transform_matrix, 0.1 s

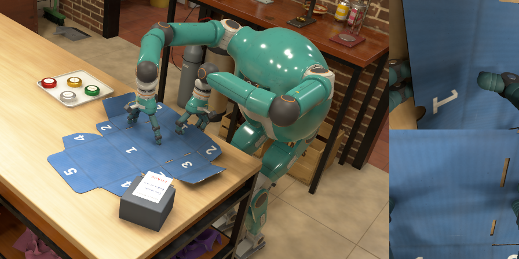R 610 -68 816, -9 -1 -100, 3 -100 1, 126, tips 0 -76 144, 12 76 145, -12 74 146. L 493 26 820, 21 0 -98, 98 3 21, 47, tips 0 32 129, 12 -33 131, -12 -33 131. Base. Camera 1459 979 1716, -61 -58 -54, -75 64 15
right matrix: 0.996 0.031 -0.087 0.610 0.030 -1.000 -0.009 -0.068 -0.087 0.007 -0.996 0.816; gripper: 0.126; thumb: 0.000 -0.076 0.144; index: 0.012 0.076 0.145; middle: -0.012 0.074 0.146
left matrix: -0.025 0.978 0.205 0.493 1.000 0.026 0.000 0.026 -0.006 0.205 -0.979 0.820; gripper: 0.047; thumb: 0.000 0.032 0.129; index: 0.012 -0.033 0.131; middle: -0.012 -0.033 0.131
base: 0.000 0.000 0.000

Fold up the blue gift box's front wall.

right matrix: 0.994 0.038 -0.099 0.609 0.036 -0.999 -0.016 -0.068 -0.099 0.012 -0.995 0.804; gripper: 0.120; thumb: 0.000 -0.075 0.146; index: 0.012 0.070 0.148; middle: -0.012 0.074 0.147
left matrix: -0.020 0.978 0.208 0.515 1.000 0.021 -0.002 0.029 -0.007 0.208 -0.978 0.842; gripper: 0.044; thumb: 0.000 0.032 0.130; index: 0.012 -0.031 0.130; middle: -0.012 -0.029 0.129
